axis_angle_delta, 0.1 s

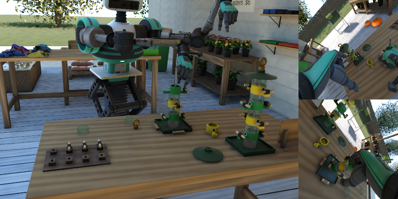R 483 120 214, -5 -30 -95, 96 -29 4, 49, tips 15 4 124, 12 93 124, 7 44 74, -10 40 66, -22 39 60. L 552 301 482, 1 -1 -100, -88 48 -1, 72, tips 15 12 123, 15 -106 124, 6 -43 74, -10 -40 66, -21 -39 60. Base. Camera 1485 -737 546, -79 52 -31, 54 84 3

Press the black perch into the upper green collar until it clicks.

right position: 0.2 -0.3 -1.5; rotation: 0.18 0.98 -0.08 2.7; gripper: 4.7; thumb: 0.0 0.0 0.0; index: 0.5 -0.6 0.2; middle: 0.0 0.0 0.0; ring: 0.0 0.0 0.0; little: 0.0 0.0 0.0
left position: 0.5 0.0 -0.2; rotation: 0.05 1.00 0.00 0.2; gripper: 7.1; thumb: 0.0 0.0 0.0; index: 0.0 0.0 0.0; middle: 0.0 0.0 0.0; ring: 0.0 0.0 0.0; little: 0.0 0.0 0.0
base: 0.0 0.0 0.0
